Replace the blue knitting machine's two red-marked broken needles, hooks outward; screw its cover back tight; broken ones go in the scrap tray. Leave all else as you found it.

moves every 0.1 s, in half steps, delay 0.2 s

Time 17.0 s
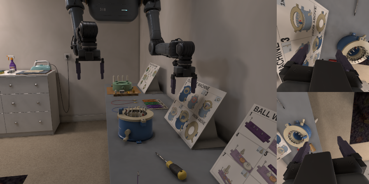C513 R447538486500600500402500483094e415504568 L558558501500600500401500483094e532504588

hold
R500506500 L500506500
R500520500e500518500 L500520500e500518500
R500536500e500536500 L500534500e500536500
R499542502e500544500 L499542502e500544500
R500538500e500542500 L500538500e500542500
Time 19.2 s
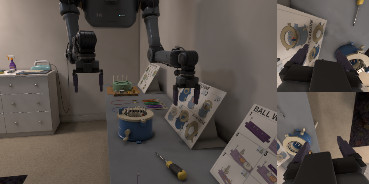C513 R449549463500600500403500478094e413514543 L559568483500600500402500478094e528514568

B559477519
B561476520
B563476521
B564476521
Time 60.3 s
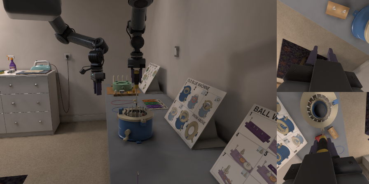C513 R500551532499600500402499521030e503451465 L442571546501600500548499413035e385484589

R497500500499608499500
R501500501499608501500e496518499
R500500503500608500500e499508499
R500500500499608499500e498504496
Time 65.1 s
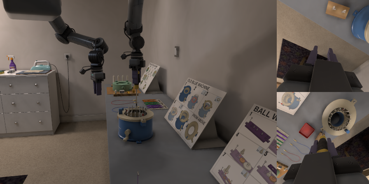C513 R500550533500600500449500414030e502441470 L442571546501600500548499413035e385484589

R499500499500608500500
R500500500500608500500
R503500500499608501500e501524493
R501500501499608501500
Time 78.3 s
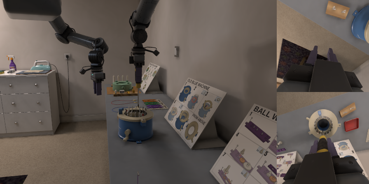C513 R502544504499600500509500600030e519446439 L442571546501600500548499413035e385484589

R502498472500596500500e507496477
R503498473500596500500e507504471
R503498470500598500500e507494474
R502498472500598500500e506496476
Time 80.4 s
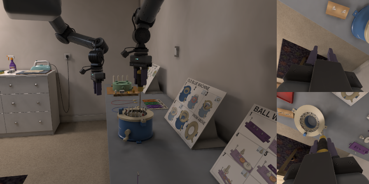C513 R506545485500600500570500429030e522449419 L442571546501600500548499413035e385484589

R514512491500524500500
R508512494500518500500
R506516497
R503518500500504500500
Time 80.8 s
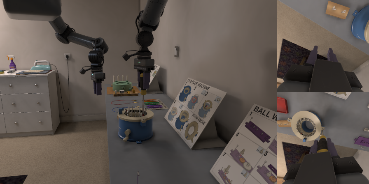C513 R509548483500600500555500416030e522452416 L442571546501600500548499413035e385484589

R501518501
R500516500
R500510500
hold
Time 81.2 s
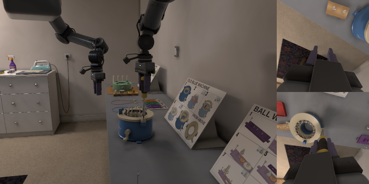C513 R509552483499600500552500414030e521454417 L442571546501600500548500413035e385484589

hold
R499506499501456499500e502488507
R499506501501414499500
R497506500501402499500
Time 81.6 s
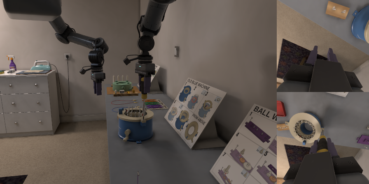C513 R509552483499600500556500417030e522453417 L442571546501600500548499413035e385484589

R497506500501400499500
R497506500501398499500e503476514
R499506501500398500500
R499506501500400500500
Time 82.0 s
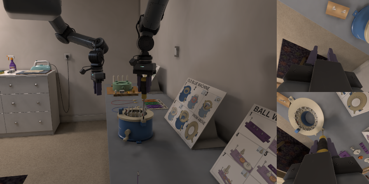C513 R509552483499600500597501477030e522448420 L442571546501600500548499413035e385484589

R499506501500400500500
R496506499501400499500e501478514
R496506499501400499500
R497506497501400499500
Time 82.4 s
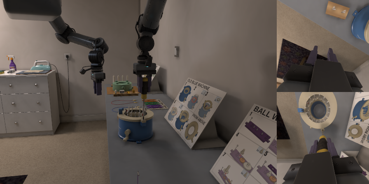C513 R509552483499600499586501552030e523443423 L442571546501600500548499413035e385484589

R499506499500406500500e499478516
R499506499500442500500
hold
hold
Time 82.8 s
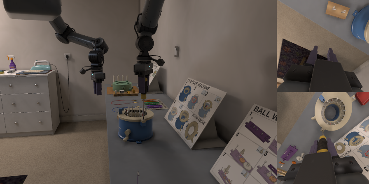C513 R509552483499600500532501595030e523439426 L442571546501600500548499413035e385484589

hold
R499506499500456500500e500502500
R499506499500414500500
R501506496501400501500e500506497
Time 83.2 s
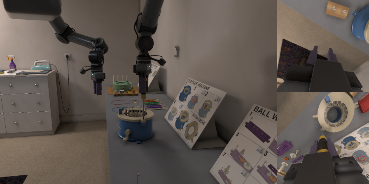C513 R508552483500600499524501597030e523438426 L442571546501600500548499413035e385484589

R500506494503400500500
R498506496501400499500e501504493
R501506499500398500500e500508497
R501506499500398500500
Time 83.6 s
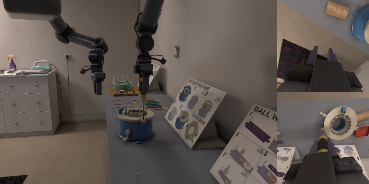C513 R508552482499600500451499587030e523438425 L442571546501600500548499413035e385484589

R500506497501398499500e500500500
R500506497501398499500e500504500
R500506497501400499500e500508497
R501506499501400499500
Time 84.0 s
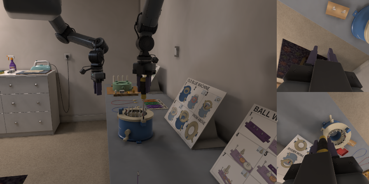C513 R509552482499600500404499527030e523438425 L442571546501600500548499413035e385484589

R503506500500398500500e500506497
R503508500500398500500
R500508500501400499500e500506497
R500508500501398499500
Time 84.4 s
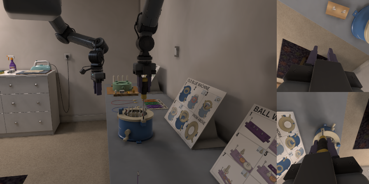C513 R509552482499600499413499452030e523437426 L442571546501600500548500413035e385484589

R500506500501408499500
R500498500501460499500
R499492499501516499500
R500490500500564500500
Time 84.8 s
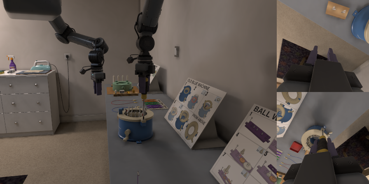C513 R509552482499600500463499407030e523436427 L442571546501600500548499413035e385484589

R499494499500594500500
R499500499500606500500
R500500500500608500500
R500500500500608500500
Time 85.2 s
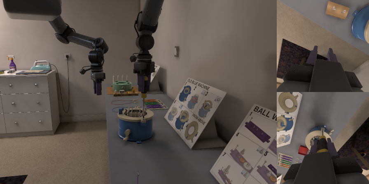C513 R509551482500600500420500440030e523440423 L442571546501600500548499413035e385484589

R500500500500608500500e498522493
R497500500500608500500
R499498501500608500500
R500500500499608501500e498514496
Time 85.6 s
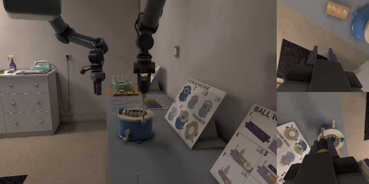C513 R509551482500600500402500519030e523445420 L442571546501600500548499413035e385484589

R499500501500608500500
R499500504499608499500
R499500501500608500500e496522499
R500500503500608500500
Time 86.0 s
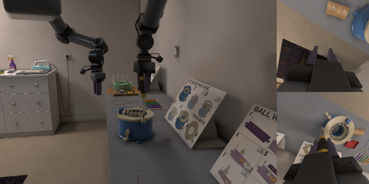C513 R508551482500600500448500586030e522450418 L442571546501600500548499413035e385484589

R500500500500608500500
R500500500500608500500e497514497
R504500501499608501500e500496506
R503500503500608500500
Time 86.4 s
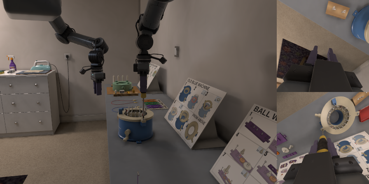C513 R508551483500600500529500596030e521454416 L442571546501600500548500413035e385484589

R501500501500608500500e500500500
R499500499500608500500e502492504
R501498501500608500500
R501500501499610501500e500500500
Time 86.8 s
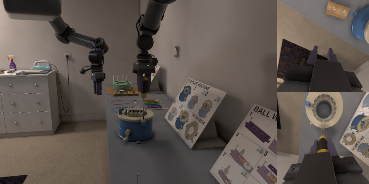C513 R509551483500600500590500543030e522453417 L442571546501600500548499413035e385484589

R501502499499604501500
R503504500500578500500e499506499
R500512497500550500500
R501510501500524500500
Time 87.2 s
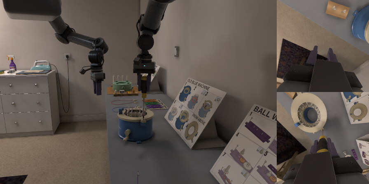C513 R509551483499600500594501466030e521454417 L442571546501600500548499413035e385484589

R500504500
hold
hold
R497504500501454499500
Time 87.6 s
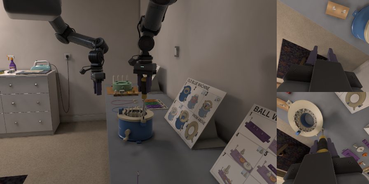C513 R509552483499600500587501451030e521455417 L442571546501600500548499413035e385484589

R497504500501408499500
R499504501500394500500e503480514
R499504501500392500500
R496504499501392499500
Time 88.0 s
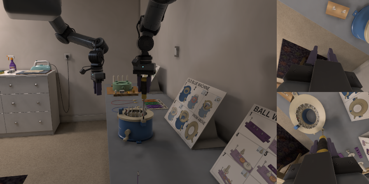C513 R509552483499600500600501492030e522452418 L442571546501600500548499413035e385484589

R496504499501392499500e503476511
R497504500500392500500
R499504499500390500500
R497504500500390500500e502478513
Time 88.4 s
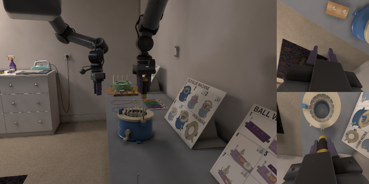C513 R509552483500600500574500567030e522447421 L442571546501600500548499413035e385484589

R499504499500392500500
R496504496501392499500e502472510
R500504494503392500500
R500504497500392500500
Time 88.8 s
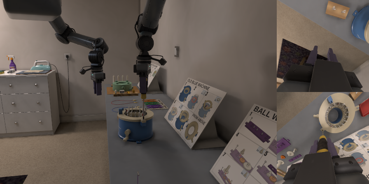C513 R509552483499600499502501600030e523442423 L442571546501600500548499413035e385484589

R501504499500392500500
R501504499500390500500e499494507
R500504497501392499500e500502500
R500504497501392499500e500500497
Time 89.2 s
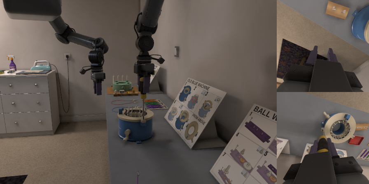C513 R509552483499600500428499569030e523438425 L442571546501600500548499413035e385484589

R500504497501392499500e500502500
R503504500500392500500e499500504
R503504500500392500500e500504497
R501506499501392499500
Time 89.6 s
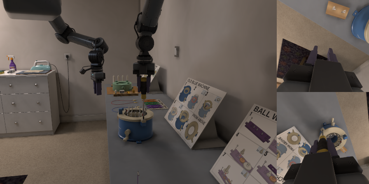C513 R509552482499600500400499495030e523438425 L442571546501600500548499413035e385484589

R500506500501394499500e500502500
R500506500501394499500e500506497
R500504500501404499500
R501498501500454500500
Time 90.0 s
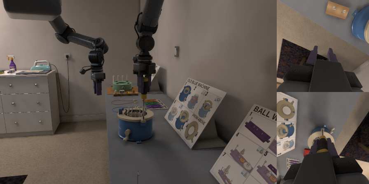C513 R509552482499600500436499423030e523437425 L442571546501600500548499412035e385484589

R500492500500514500500
R499490499501564499500
R501494499500594500500
R499498499500606500500
